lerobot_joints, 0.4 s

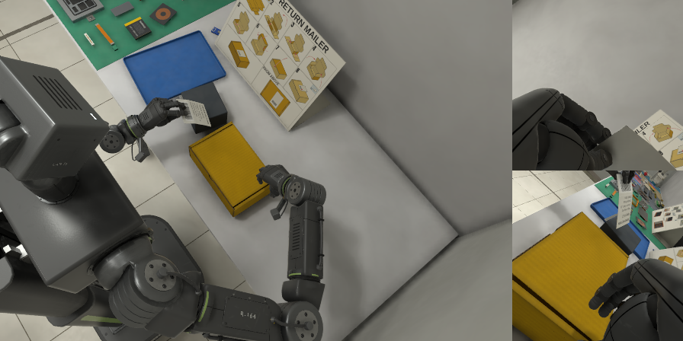R joints 50 48 -67 100 91 -59 -49, 457 -119 879, 0 2 -100, 3 100 2, 33, tips 13 17 104, 17 62 105, 3 62 105, -11 63 102, -23 64 92. L joints -20 52 -41 123 75 54 -54, 385 183 929, 92 -16 -36, -36 6 -93, 0, tips 12 -36 103, 22 -41 105, 4 -44 105, -9 -36 47, -18 -35 43. Torso joints 761. Base. Camera 121 -323 1934, 30 23 -93, 79 -60 11
{"right_j1.pos": 49.8, "right_j2.pos": 47.5, "right_j3.pos": -66.7, "right_j4.pos": 100.3, "right_j5.pos": 90.7, "right_j6.pos": -58.9, "right_j7.pos": -48.6, "right_grip.pos": 40, "right_thumb_x.pos": 12.8, "right_thumb_y.pos": 16.9, "right_thumb_z.pos": 104.1, "right_index_x.pos": 17.4, "right_index_y.pos": 61.6, "right_index_z.pos": 105.3, "right_middle_x.pos": 3.3, "right_middle_y.pos": 62.4, "right_middle_z.pos": 105.5, "right_ring_x.pos": -10.6, "right_ring_y.pos": 62.5, "right_ring_z.pos": 101.9, "right_little_x.pos": -23.4, "right_little_y.pos": 64.1, "right_little_z.pos": 91.9, "left_j1.pos": -19.8, "left_j2.pos": 51.6, "left_j3.pos": -40.8, "left_j4.pos": 122.5, "left_j5.pos": 75.1, "left_j6.pos": 54.4, "left_j7.pos": -53.6, "left_grip.pos": 0, "left_thumb_x.pos": 11.8, "left_thumb_y.pos": -35.7, "left_thumb_z.pos": 103.2, "left_index_x.pos": 22.0, "left_index_y.pos": -41.4, "left_index_z.pos": 104.7, "left_middle_x.pos": 4.2, "left_middle_y.pos": -44.2, "left_middle_z.pos": 105.0, "left_ring_x.pos": -8.8, "left_ring_y.pos": -36.1, "left_ring_z.pos": 46.9, "left_little_x.pos": -18.5, "left_little_y.pos": -35.2, "left_little_z.pos": 42.5, "t1.pos": 761.0, "forward.pos": 0.0, "left.pos": 0.0, "turn_left.pos": 0.0}

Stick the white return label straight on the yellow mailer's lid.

{"right_j1.pos": 49.8, "right_j2.pos": 47.5, "right_j3.pos": -66.7, "right_j4.pos": 100.2, "right_j5.pos": 90.8, "right_j6.pos": -58.9, "right_j7.pos": -48.7, "right_grip.pos": 40, "right_thumb_x.pos": 12.9, "right_thumb_y.pos": 16.6, "right_thumb_z.pos": 104.2, "right_index_x.pos": 17.4, "right_index_y.pos": 61.8, "right_index_z.pos": 105.3, "right_middle_x.pos": 3.6, "right_middle_y.pos": 62.0, "right_middle_z.pos": 104.9, "right_ring_x.pos": -10.6, "right_ring_y.pos": 62.4, "right_ring_z.pos": 101.9, "right_little_x.pos": -23.4, "right_little_y.pos": 64.0, "right_little_z.pos": 91.9, "left_j1.pos": -13.3, "left_j2.pos": 28.8, "left_j3.pos": -49.7, "left_j4.pos": 116.7, "left_j5.pos": 71.9, "left_j6.pos": 52.3, "left_j7.pos": -70.7, "left_grip.pos": 0, "left_thumb_x.pos": 13.6, "left_thumb_y.pos": -56.9, "left_thumb_z.pos": 92.3, "left_index_x.pos": 17.0, "left_index_y.pos": -32.4, "left_index_z.pos": 100.6, "left_middle_x.pos": 4.2, "left_middle_y.pos": -32.2, "left_middle_z.pos": 98.0, "left_ring_x.pos": -9.1, "left_ring_y.pos": -35.5, "left_ring_z.pos": 46.7, "left_little_x.pos": -18.1, "left_little_y.pos": -35.2, "left_little_z.pos": 42.5, "t1.pos": 761.3, "forward.pos": 0.0, "left.pos": 0.0, "turn_left.pos": 0.0}
